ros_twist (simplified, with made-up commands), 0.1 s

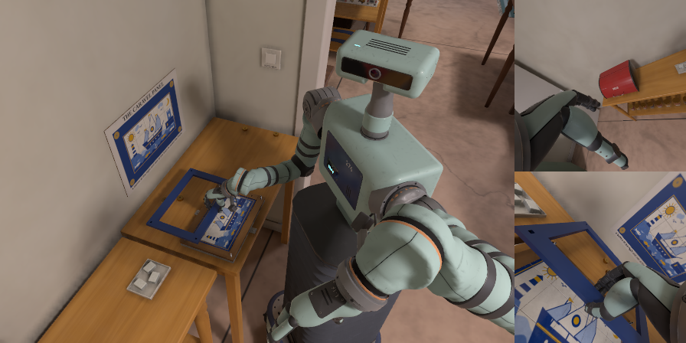R 386 -263 75, 6 -5 -100, 77 -64 8, 23, tips 13 20 104, 17 56 106, 3 56 105. L 377 416 575, 0 0 -100, -100 0 0, 81, tips 13 10 103, 18 -89 104, 3 -90 105. Base. Camera 511 601 1092, -23 -68 -70, -95 31 0

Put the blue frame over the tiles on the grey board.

right_twist: {linear: {x: -0.163, y: 0.114, z: 0.002}, angular: {x: 0.00, y: 0.00, z: 0.00}}
right_gripper: {position: 0.008}
right_thumb: {thumb_x: 0.000, thumb_y: 0.000, thumb_z: 0.000}
right_index: {index_x: 0.000, index_y: 0.000, index_z: 0.000}
right_middle: {middle_x: 0.000, middle_y: 0.000, middle_z: 0.000}
left_twist: {linear: {x: 0.000, y: 0.000, z: 0.000}, angular: {x: 0.00, y: 0.00, z: 0.00}}
left_gripper: {position: 0.081}
left_thumb: {thumb_x: 0.000, thumb_y: 0.000, thumb_z: 0.000}
left_index: {index_x: 0.000, index_y: 0.000, index_z: 0.000}
left_middle: {middle_x: 0.000, middle_y: 0.000, middle_z: 0.000}
cmd_vel: {linear: {x: 0.000, y: 0.000}, angular: {z: 0.00}}
